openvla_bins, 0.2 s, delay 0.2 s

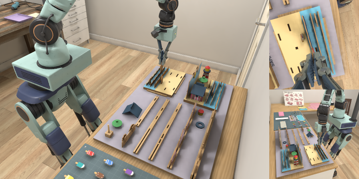R 140 -146 1076, -1 80 60, -89 -29 37, 2. Base. Camera 662, 1 -80 -60

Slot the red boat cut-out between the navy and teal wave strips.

128 136 133 128 128 128 0 128 128 128
